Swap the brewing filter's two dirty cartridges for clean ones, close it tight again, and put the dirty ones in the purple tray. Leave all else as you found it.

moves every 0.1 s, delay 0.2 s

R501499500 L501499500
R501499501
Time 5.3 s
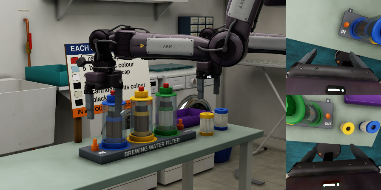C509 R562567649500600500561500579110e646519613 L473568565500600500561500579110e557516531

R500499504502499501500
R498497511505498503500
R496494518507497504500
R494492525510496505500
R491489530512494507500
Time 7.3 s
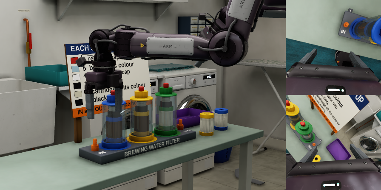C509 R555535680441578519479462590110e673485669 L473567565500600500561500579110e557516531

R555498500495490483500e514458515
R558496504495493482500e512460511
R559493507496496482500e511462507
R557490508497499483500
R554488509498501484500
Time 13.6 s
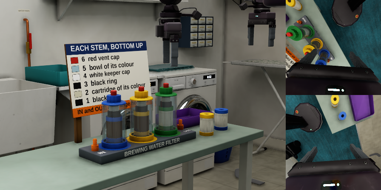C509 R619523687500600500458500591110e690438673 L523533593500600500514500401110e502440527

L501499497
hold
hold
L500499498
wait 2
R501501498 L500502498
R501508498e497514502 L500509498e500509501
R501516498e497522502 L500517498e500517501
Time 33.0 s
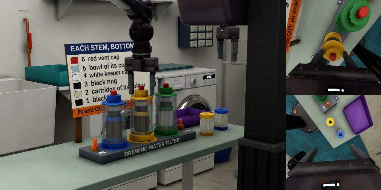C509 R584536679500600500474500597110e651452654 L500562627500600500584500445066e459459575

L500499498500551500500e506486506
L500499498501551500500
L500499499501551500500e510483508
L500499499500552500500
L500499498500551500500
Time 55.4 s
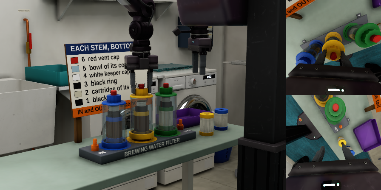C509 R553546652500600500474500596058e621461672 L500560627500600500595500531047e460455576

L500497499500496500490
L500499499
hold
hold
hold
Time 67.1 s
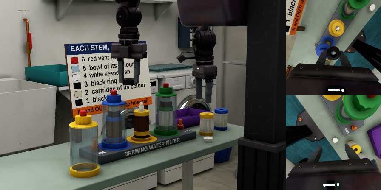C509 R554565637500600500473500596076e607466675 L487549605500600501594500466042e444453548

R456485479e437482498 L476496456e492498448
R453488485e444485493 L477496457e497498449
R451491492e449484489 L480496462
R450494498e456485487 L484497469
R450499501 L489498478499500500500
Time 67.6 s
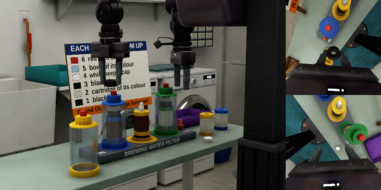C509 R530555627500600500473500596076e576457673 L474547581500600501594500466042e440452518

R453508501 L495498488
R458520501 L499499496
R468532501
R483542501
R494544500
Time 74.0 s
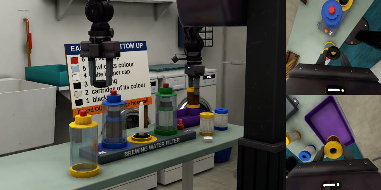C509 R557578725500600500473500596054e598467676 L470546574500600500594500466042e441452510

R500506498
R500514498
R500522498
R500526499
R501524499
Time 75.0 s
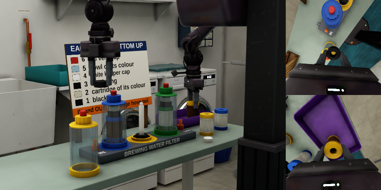C509 R557593724500600500473500596054e590478673 L470546574500600500594500466042e441452510

hold
hold
R500492499
hold
hold
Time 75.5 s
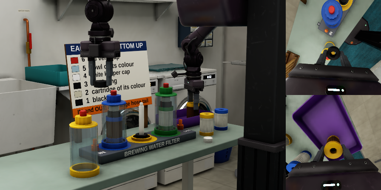C509 R557593724500600500473500596054e590477673 L470546574500600500594500466042e441452510

hold
hold
hold
R501505498500500500522
hold
hold
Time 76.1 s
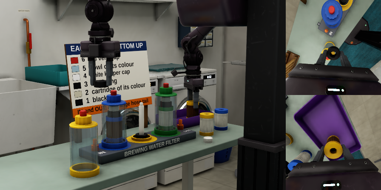C509 R557593724500600500473500596054e590478673 L470546574500600500594500466042e441452510

hold
R501500498
R501499498500500500486
hold
hold
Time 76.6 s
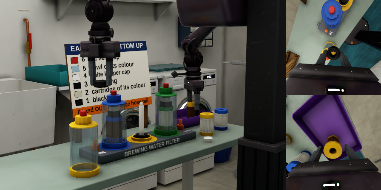C509 R557594724500600500473500596076e590478673 L470546574500600500594500466042e441452510

hold
hold
R500491499500500500522
R501482498
R501474497
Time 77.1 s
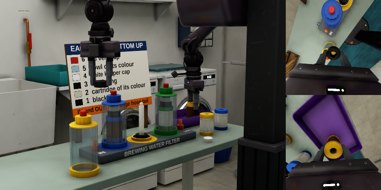C509 R557593724500600500473500596054e590477673 L470546574500600500594500466042e441452510

R502473492
R504479480
R506487468
R507493458
R507498452
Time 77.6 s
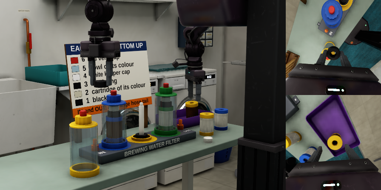C509 R558581716500600500473500596076e604468675 L470546574500600500594500466042e441452510

R507501450e522495497
R508503450
R508502450
R508502450
R507502455
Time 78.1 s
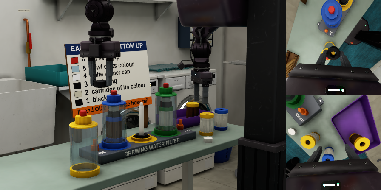C509 R562582690500600500473500596076e618465673 L470546574500600500594500466042e441452510

R506502461
R505501471
R503501481
R502500490
hold
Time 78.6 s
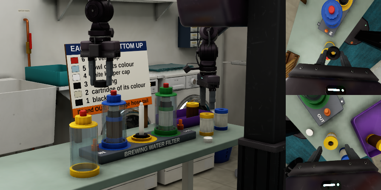C509 R565583671500600500473500596076e624467671 L470546573500600500594500466042e441452510

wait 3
R500500499
R500500498
hold
hold
R500499499
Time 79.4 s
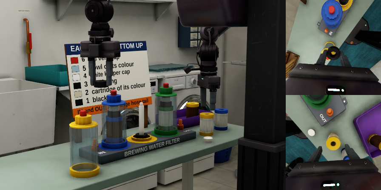C509 R565583670500600500473500596076e624467671 L470546574500600500594500466042e441452510

hold
R500500499
R499507499
R498514499e486504504
R498519499
R499521499
R501518499
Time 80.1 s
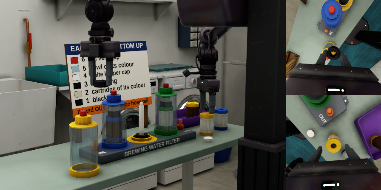C509 R564589670500600500473500596076e619468672 L470546574500600500594500466042e441452510

R501512499
R501506499
hold
R500499499
hold
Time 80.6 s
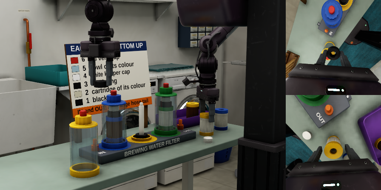C509 R564595670500600500473500596076e617472672 L470546573500600500594500466042e441452510

R500499499500500500460
R500499499500500500460
R500499499500500500460
hold
R501499499500500500460
R501499500500500500460
R501500499501500500490
R500499499501500500490
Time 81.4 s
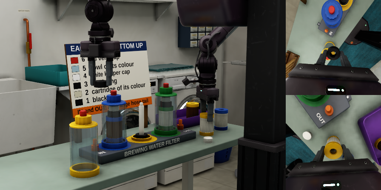C509 R564595670500600499473501596054e617472672 L470546574500600500594500466042e441452510

R500498499500500500490
R500491500
R500482499
R500470496
R498460493
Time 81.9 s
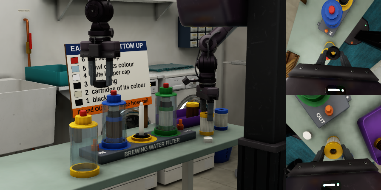C509 R564592670500600500473500596054e619470672 L470546574500600500594500466042e441452510

R495456487
R492455479e504485500
R488458472e496488502
R486464467e489492504
R484470462e481494507
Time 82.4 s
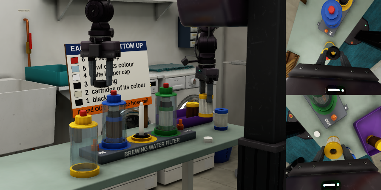C509 R561570663500600500474500596054e624462671 L470546573500600500594500466042e441452510

R482473459e473494509
R480477458
R476480458
R470482463e445488507 Le500500501
R463482471e439477502
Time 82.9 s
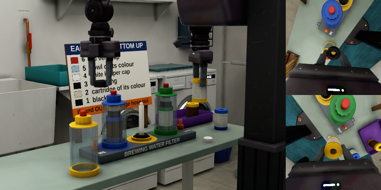C509 R551555642501600500473500596054e608460675 L470546573500600500594500466042e441452511

R457482480e443475497
R454483487e448475491
R452485492e452478487
R451488494e459486487
R451492494e461495485
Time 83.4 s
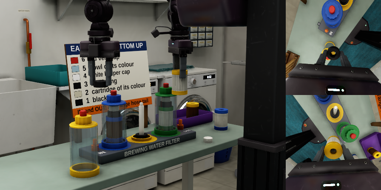C509 R528545630501600500473500596054e577447672 L469546573500600500594500466042e441452511

R453499494e461503483
R460509495e466509484
R470517497e474512487
R484519499e484513492
R495516500e492510496
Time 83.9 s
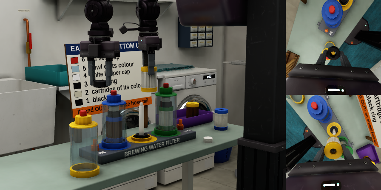C509 R503546627501600500473501596054e557448664 L469546573500600500594500466042e441451511

R501509500e497506498
R502502500e499500499
Re500499500
hold
hold
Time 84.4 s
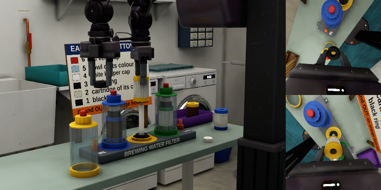C509 R500552627500600500473500596054e555451663 L470546573500600500594500466042e442452510

hold
R502500501
R503500501
hold
hold
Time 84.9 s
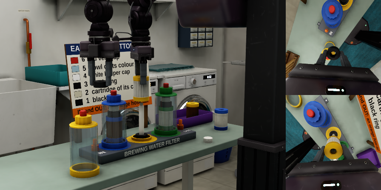C509 R500552627501600500473500596053e555451663 L469546573500600500594500466042e441452510

hold
R501504500
R501510500
R501512500
R502513500
R502518500
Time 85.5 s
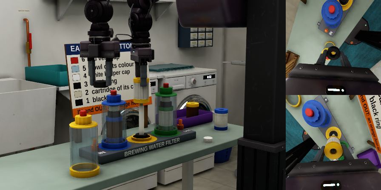C509 R500555627501600500473500596053e555453663 L469546573500600500594500466042e442452510

R501523500
R502532500
R502539500e493521494
R502541500
R502540500
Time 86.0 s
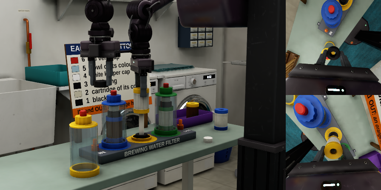C509 R500567627501600500473500596053e552461661 L470546573500600500594500466042e441452511

R502532500500500501500
R502523500
R502518500
R502514500
R502510500
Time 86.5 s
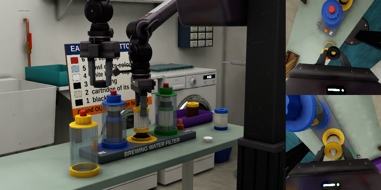C509 R500581627501600500473500596053e551469658 L469546573500600500594500466042e441452511

hold
R502505500
R502502500
R502501500
hold
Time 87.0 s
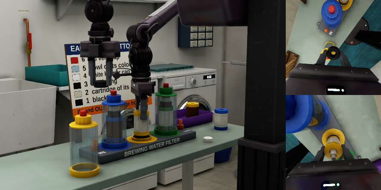C509 R500583627500600500474500596053e551470658 L469546573500600500594500466042e441452511

hold
R502499500
hold
hold
hold
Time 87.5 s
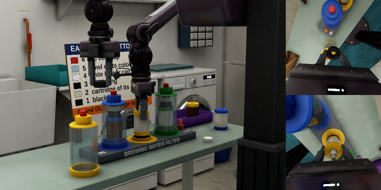C509 R500583627500600500473500596053e551470659 L469546573500600500594500466042e441452511

R502499500500500500516
hold
hold
hold
hold
hold
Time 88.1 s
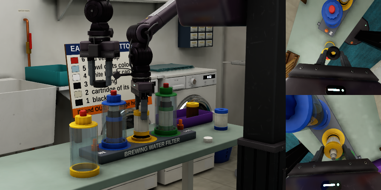C509 R500583627500600500473500596069e551470659 L469546573500600500594500466042e441452511

hold
R501493499
R501484500
R501471500 L505500505
R502460500 L509501512
R506455500e507474508 L514502522
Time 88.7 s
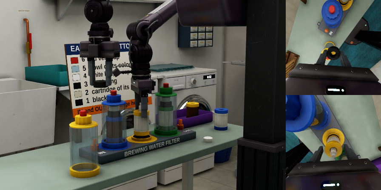C509 R500578627500600500473500596069e552466660 L469546573500600500594500466042e441452512

R513457498e511473509 L519503531
R526470496 L523504537
R539486493 L525505541
R547501491 L526506542
R549511490 L526505542e512504550
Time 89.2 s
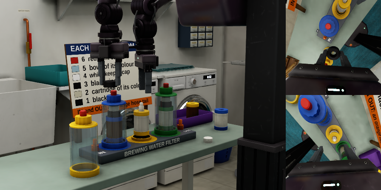C509 R508558625500600500473500596069e561455667 L478548589500600500594500466042e441452536

R550519490e521510510 L526506541e516504549
R549524491e521511509 L524506542e519507545
R546528496 L524510541e522508544
R542531504 L524515539
R538534512e540526508 L519520533
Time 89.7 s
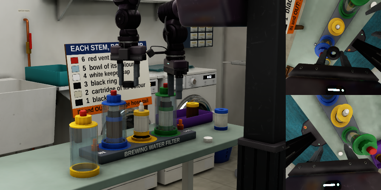C509 R534567621500600500473500596069e574461672 L492552613500600500594500466042e451456563

R534536518e552533506 L514524524
R531536523e554528502 L509522513
R528535527e549520498 L504517504
R524533527e542517495 L500510500
R519530525e529513494 L499503498
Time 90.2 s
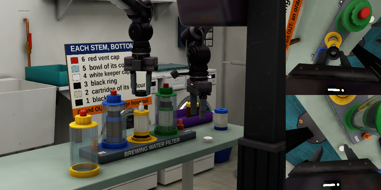C509 R553586631500600500474500596069e599475674 L500564627500600500594500466042e460463575

R514523520
R509515514
R505507507
R502502501
hold
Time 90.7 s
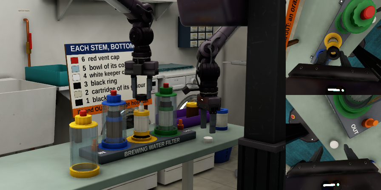C509 R562600642500600500474500596069e609479672 L500566627500600500594500466042e460464575

hold
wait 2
R499499499
R498498498 L499500497
R498498498 L498500497
R499499498
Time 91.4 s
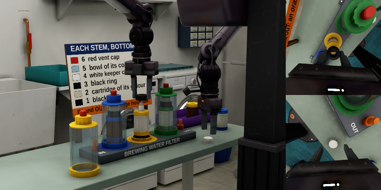C509 R562600643500600500474500596069e609479672 L500566627500600500594500466042e459464575

hold
hold
R501505499 L501504499
R501512499 L501509498
R501516498 L500511498
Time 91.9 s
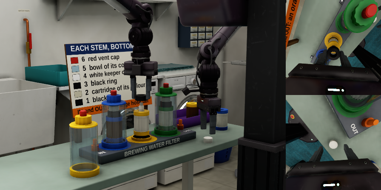C509 R561600642500600500474500596069e608479672 L500566627500600500594500466042e459464575

R501517499 L500511499
R500513499 L500511498
R500509499 L500511498
R500504498 L500510499
L500508499
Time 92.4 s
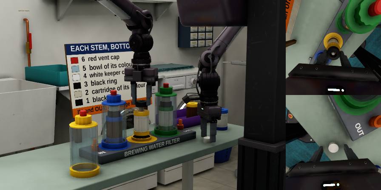C509 R562608642500600500474500596069e606484671 L500573627500600500594500466042e461468575

hold
L500500498
hold
hold
R500500499500500500460 L500499499500500500528
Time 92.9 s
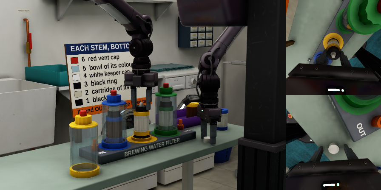C509 R562609642500600500474500596069e606484671 L500575627500600500594500466042e461469575

R500500499500500500460
R500499499500500500460
hold
L500500498
R500499499500500500460
R500499499500500500460
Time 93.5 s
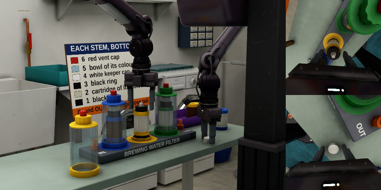C509 R562609642500600500474500596044e606484671 L500575627500600500594500466070e461469575

R500500499500500500467
hold
hold
R500495499 L500494499500499500500
R500486499 L500485499500498500500
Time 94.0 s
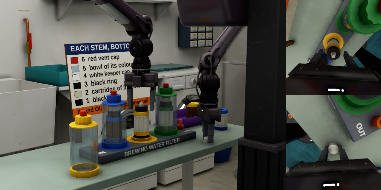C509 R562609642500600500474500596032e606484671 L500576627500600500594500466070e461470575

R499473498 L500474498500496500500
R498461497 L499463496500494500500e492481494
R495454495 L494458489500494500500e487476488
R490450492 L488459479500494500500e482477480
R484450488e499490502 L481467469500493500500e479475471
